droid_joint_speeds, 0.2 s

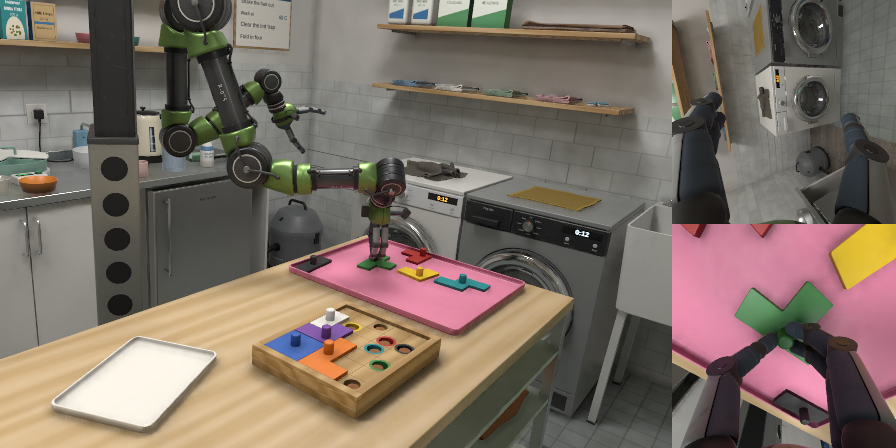R joints 20 12 83 40 -101 84, 526 -312 34, 0 0 -100, -15 -99 0, 9, tips 0 -14 146, 12 11 147, -12 12 147. L joints 5 -8 138 -2 -106 5, 519 272 273, 88 16 -44, -44 -8 -90, 126, tips 0 75 145, 12 -74 147, -12 -74 147. Torso joints 740. Base. Camera -104 -1622 548, 35 89 -29, 94 -34 7

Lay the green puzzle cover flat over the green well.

[0.00, -0.02, 0.03, -0.01, 0.01, -0.01, 1.00, 0.000, 0.045, -0.021, 0.000, -0.033, -0.014, 0.000, -0.038, -0.015, 0.00, 0.00, 0.00, 0.00, 0.00, 0.00, 0.00, 0.000, 0.000, 0.000, 0.000, 0.000, 0.000, 0.000, 0.000, 0.000, 0.000, 0.000, 0.000, 0.00]
